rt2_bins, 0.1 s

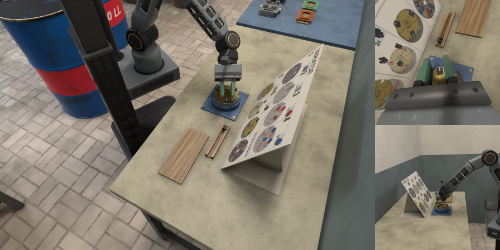R 174 -488 93, -46 -67 -59, -82 57 0, 26. Base. Camera -248 -947 706, 28 54 -79, 85 -53 -5

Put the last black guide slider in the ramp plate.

0 125 125 129 131 127 139 157 128 128 128
